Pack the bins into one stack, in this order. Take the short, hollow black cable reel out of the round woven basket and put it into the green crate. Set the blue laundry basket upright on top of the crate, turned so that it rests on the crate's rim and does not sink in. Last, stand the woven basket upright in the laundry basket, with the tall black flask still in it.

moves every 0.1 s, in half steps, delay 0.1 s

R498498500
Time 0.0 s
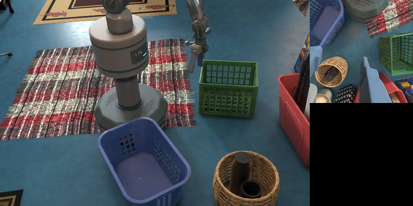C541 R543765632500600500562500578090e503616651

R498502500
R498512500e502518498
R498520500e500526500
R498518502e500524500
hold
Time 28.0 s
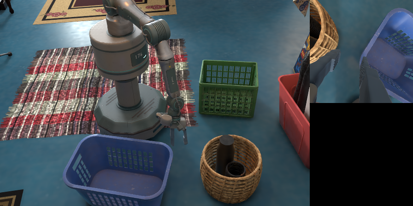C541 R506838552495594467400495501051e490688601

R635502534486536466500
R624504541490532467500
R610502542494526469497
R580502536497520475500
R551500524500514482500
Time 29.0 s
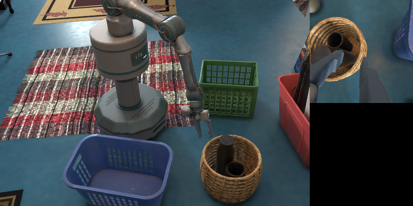C541 R539839563512590459408526529048e504693615

R498496502
hold
hold
R498498502
R498500502
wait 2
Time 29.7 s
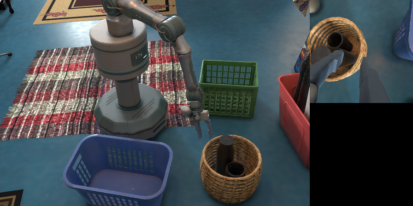C541 R539839563512591459408526529048e504693615

hold
R500516496
R501540492
R501562490
R503566490
R503566494
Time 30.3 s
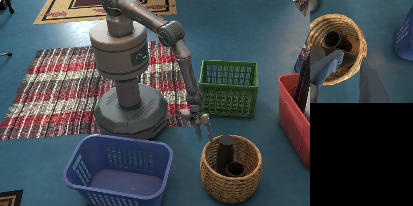C541 R539849561512591460408525529048e502706616

R502562496
R502552498
R504542498
R504534500
R502530500
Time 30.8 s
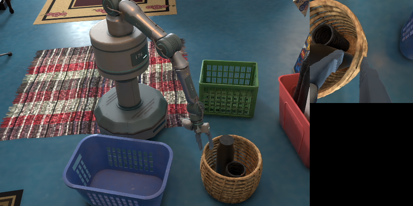C541 R540863560512591459408525529048e499723619

R502516500
hold
R500496502
R498496502500500500460
R498496502500500500460
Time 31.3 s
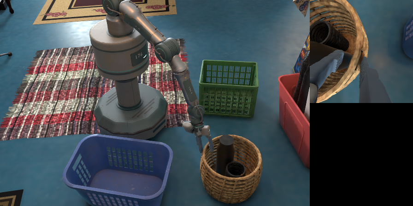C541 R541867560512591459408526529048e497727621

R498496502500500500460
R498496504500500500466
hold
hold
R502496500
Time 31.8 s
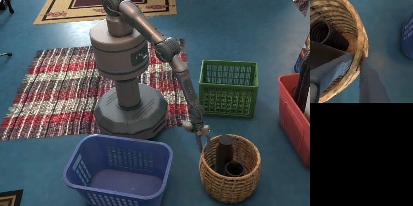C541 R540866561510591460407523530021e498726621

R499496512497502494500
R494494530497506494500
R488492553497510494500
R482490568497512494500
R478488582495514493500
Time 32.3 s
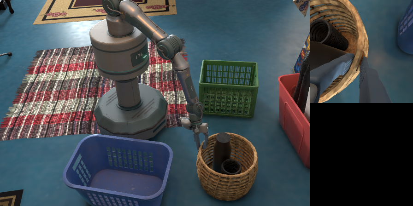C541 R535866572507591460410523536021e503719622

R475488588495516493500
R473488591497518494500
R471484593497518494500
R468484595495520493500
R466488595495520493500
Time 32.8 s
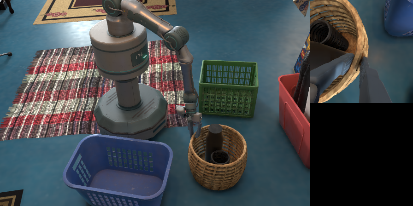C541 R527865594501591460415522549021e513712632

R464492594495520493500
R464492594495520493500
R462492594495520495500
R460492594495520495500
R458494594495520495500
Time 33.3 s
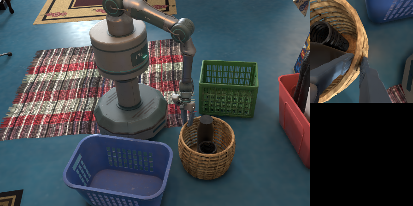C541 R518865618494591460425523563021e522711647

R458496594495520495500
R461496586495520495500
R465496574495518495500
R475496555495514495500
R484502536495508495527
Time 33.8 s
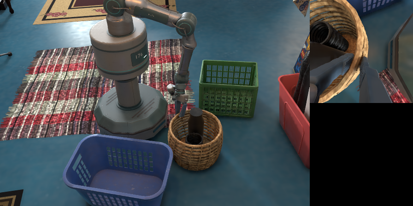C541 R508866640487591461437523574021e526713665

R492502517495504495500
hold
hold
hold
hold
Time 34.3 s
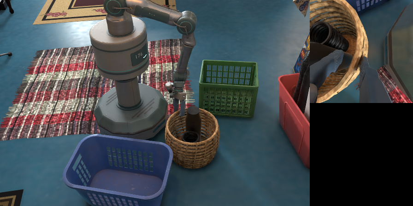C541 R506866643487591460439525576048e527714668

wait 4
R500498500
hold
hold
hold
R498478502
R498454504
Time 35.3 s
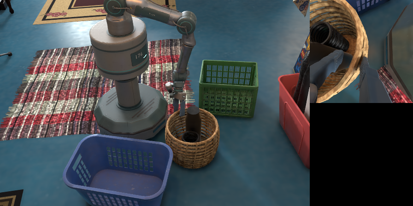C541 R506865644488590459439526575048e527713668

R499424506
R497406506
R499396506
R500394504500500502497
R507404491503494504500
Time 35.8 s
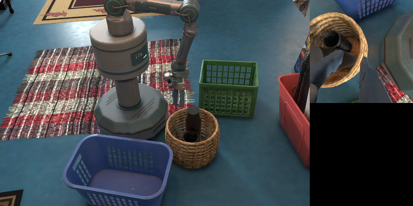C541 R507843645488591459439526575046e531691669

R516422472509486509500
R527454447514474516500
R537482430519466522497
R539498426521464523500
R538502432520464519500
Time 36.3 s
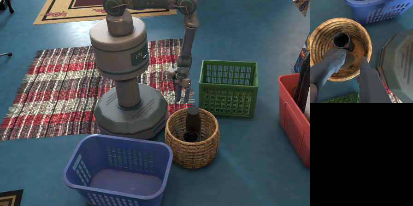C541 R514833632483593469422506562042e527677652

R536502432516464514500
R545500415515460506500
R554498400515454496497
R557502396515454492500
R554508402513456492500
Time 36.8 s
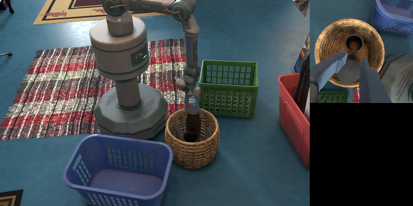C541 R526833610489597477405497530039e519677633

R547522415511462491500
R539536430509468493497
R526544455507478495500
R515540478
R505526495
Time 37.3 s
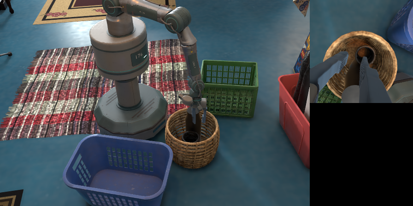C541 R534842594498599483400500508036e512688623

R502510500498498500500
hold
hold
R498498502
hold
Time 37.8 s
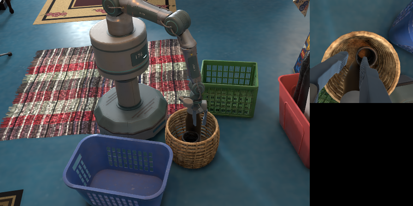C541 R535844594499598483400500507036e512690623

R498504502
R498522502502500500500
R498546502
R496566502504500498500
R496576502504500498500
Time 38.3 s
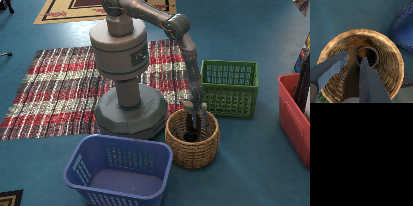C541 R534853594498599485400499507036e511699623

R498578502504500498500
R500576502
R502566500502500498500
R502554500
R504544498
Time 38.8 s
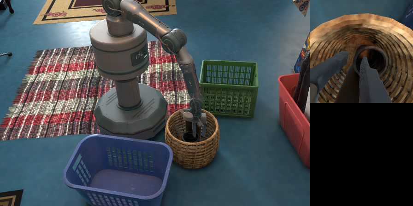C541 R534871594499599488400499507036e506720626

R504538500
R506534501
R504526500
R502514500
hold
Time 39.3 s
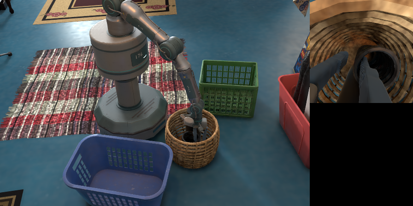C541 R535880594499599488400500507036e502731629

hold
R498498500500500500464
hold
hold
R500496502
hold
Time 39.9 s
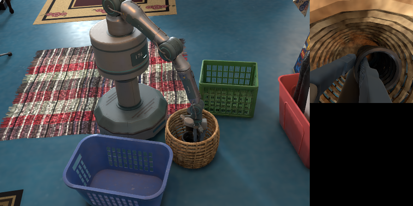C541 R535880594499599487400500507016e502731629

hold
hold
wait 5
R500474500
R500452500
R500420498
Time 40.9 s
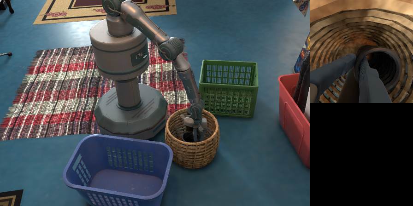C541 R536877594500599487400501507016e504725628

R498398502
R500376500
R500368500
R498364500
R498364500
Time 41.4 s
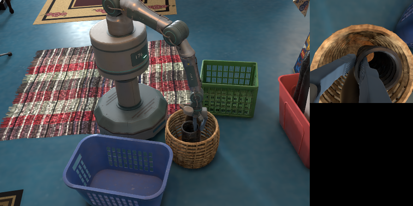C541 R536851594500599487400501507016e511693622

R498362502
R498364502
R498364500
R500364500
R500364500
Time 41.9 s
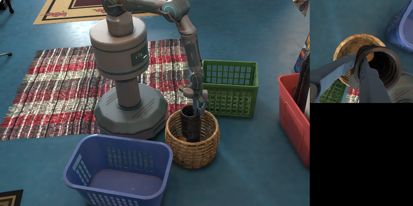C541 R535817594500599488400500507016e509661624

R505370507500496502500
R528394532500486502500
R557426559500476502500
R576460584500468500500
R581482594500462500500
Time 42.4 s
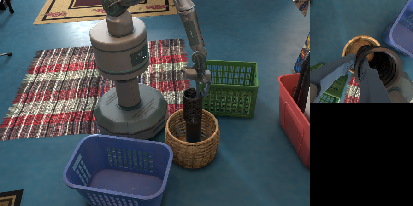C541 R543792602500599487400500495016e510642635

R578494602500460500500
R574496606500460500500
R569496611500462500500
R565496613500462500500
R558496616500460500500
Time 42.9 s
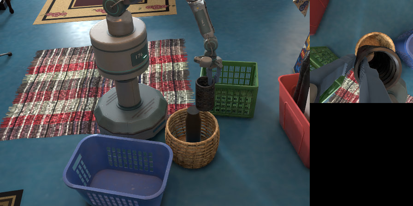C541 R563792629505599488407500462016e519643654

R552494617500460500500
R546494620500462500500
R542494622500462500500
R535494625502462500500
R529494626502462500500
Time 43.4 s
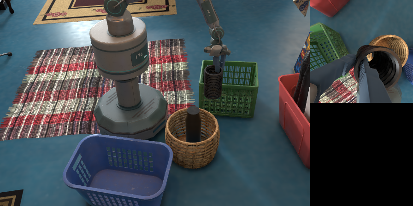C541 R576792660509599490426500433016e524644675

R523494628500462500500
R519494627500462500500
R513494628500462500500
R507496628500464500500
R500496629500464500500
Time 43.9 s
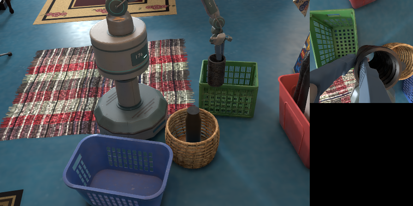C541 R581792692511599494452500412016e525646695

R495498626500464500500
R491506612500468500500
R491514590500474500500
R493522556500484500500
R495524528500492500500
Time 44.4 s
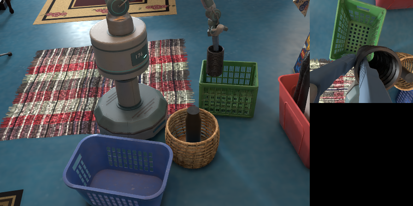C541 R580795721513599497478500403016e523650711

R497514510
R500500502500498500500
hold
hold
hold
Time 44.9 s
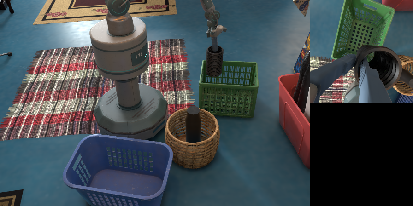C541 R580798723512599498480500402016e524652711

hold
R498496498
hold
hold
R498492500498500500500
hold
